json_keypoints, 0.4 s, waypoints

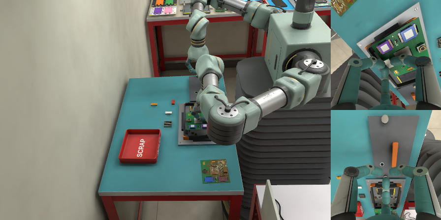R 390 -122 95, 0 0 -100, -87 49 0, 17, tips 0 -16 133, 14 9 133, -14 9 132. L 357 170 66, 0 0 -100, 100 1 0, 10, tips 0 19 132, 7 -6 131, -8 -6 131. Base. Camera 403 1055 825, 10 -78 -62, -99 -6 -9
{"right": {"points": [390.1, -121.8, 215.0, 405.9, -130.9, 95.0, 373.7, -112.8, 95.1], "thumb": [0.0, -16.4, 132.9], "index": [14.1, 8.6, 132.7], "middle": [-14.1, 8.5, 132.4]}, "left": {"points": [356.6, 170.0, 185.9, 371.5, 170.5, 66.0, 341.9, 170.3, 65.9], "thumb": [0.0, 19.3, 131.7], "index": [6.6, -6.5, 131.2], "middle": [-7.6, -6.3, 131.3]}, "base": [0.0, 0.0, 0.000]}

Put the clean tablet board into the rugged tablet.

{"right": {"points": [390.0, -122.0, 215.2, 405.8, -131.0, 95.2, 373.8, -112.9, 95.3], "thumb": [0.0, -16.3, 132.9], "index": [14.8, 8.5, 132.6], "middle": [-14.6, 9.0, 132.0]}, "left": {"points": [345.6, 148.5, 162.0, 356.2, 148.0, 42.1, 336.2, 148.1, 42.0], "thumb": [0.0, 8.5, 125.6], "index": [-2.8, 1.5, 122.2], "middle": [0.4, 2.7, 124.0]}, "base": [0.1, 0.1, 0.000]}
